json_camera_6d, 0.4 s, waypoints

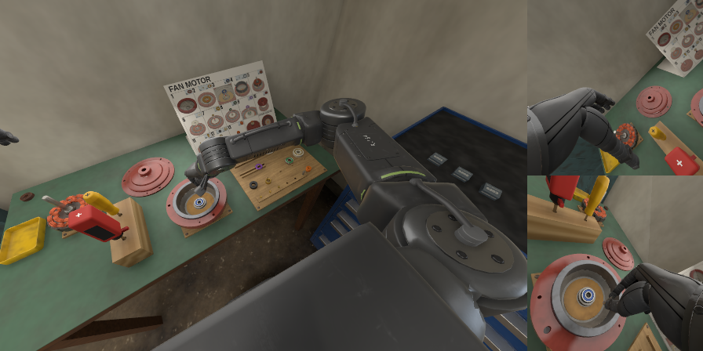R -196 36 557, 0 60 80, -90 -35 26, 0, tips 13 32 105, 13 48 106, 5 37 56, -8 34 50, -18 34 46. L -445 -32 294, 0 60 80, 46 71 -53, 81, tips 13 10 103, 18 -89 104, 3 -90 105, -11 -90 102, -24 -88 86. Base. Camera 569, 0 -60 -80
{"right": {"position": [-0.196, 0.036, 0.557], "rotation": [-0.440, 0.719, -0.538, -0.898, -0.351, 0.265], "gripper": 0.000, "thumb": [0.013, 0.032, 0.105], "index": [0.013, 0.048, 0.106], "middle": [0.005, 0.037, 0.056], "ring": [-0.008, 0.034, 0.050], "little": [-0.018, 0.034, 0.046]}, "left": {"position": [-0.445, -0.032, 0.294], "rotation": [0.889, -0.364, 0.277, 0.457, 0.711, -0.534], "gripper": 0.081, "thumb": [0.013, 0.010, 0.103], "index": [0.018, -0.089, 0.104], "middle": [0.003, -0.090, 0.105], "ring": [-0.011, -0.090, 0.102], "little": [-0.024, -0.088, 0.086]}, "base": [0.000, 0.000, 0.000]}

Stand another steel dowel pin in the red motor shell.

{"right": {"position": [-0.287, 0.062, 0.543], "rotation": [-0.312, 0.758, -0.572, -0.950, -0.253, 0.184], "gripper": 0.000, "thumb": [0.014, 0.040, 0.102], "index": [0.015, 0.040, 0.103], "middle": [0.005, 0.037, 0.057], "ring": [-0.008, 0.034, 0.050], "little": [-0.017, 0.034, 0.046]}, "left": {"position": [-0.445, -0.032, 0.295], "rotation": [0.890, -0.364, 0.275, 0.457, 0.711, -0.534], "gripper": 0.081, "thumb": [0.013, 0.010, 0.103], "index": [0.018, -0.089, 0.104], "middle": [0.003, -0.090, 0.105], "ring": [-0.011, -0.090, 0.102], "little": [-0.024, -0.088, 0.086]}, "base": [0.000, 0.000, 0.000]}
